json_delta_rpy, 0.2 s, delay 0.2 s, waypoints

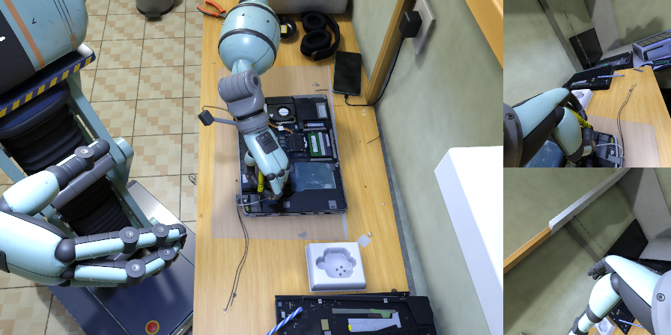R 505 -36 492, 7 94 -32, 99 -10 -8, 96, tips 15 -12 123, 21 106 124, 4 106 125, -13 107 122. L 441 232 76, 9 -18 -98, -99 12 -12, 6, tips 18 -31 106, 18 -63 108, 6 -43 74, -10 -40 66. Camera 707 -103 814, -36 41 -84, 74 67 1

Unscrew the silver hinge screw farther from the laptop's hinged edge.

{"right": {"position": {"x": 1.2, "y": -0.7, "z": -0.7}}, "left": {"position": {"x": 7.8, "y": -2.5, "z": 1.6}, "rotation": {"roll": -0.6, "pitch": 0.0, "yaw": -37.2}, "grip": 0.06, "thumb": {"thumb_x": 0.0, "thumb_y": 0.3, "thumb_z": -0.1}, "index": {"index_x": 0.2, "index_y": 0.6, "index_z": -0.1}, "middle": {"middle_x": 0.0, "middle_y": -0.1, "middle_z": -0.4}, "ring": {"ring_x": 0.0, "ring_y": -0.1, "ring_z": -0.1}}}
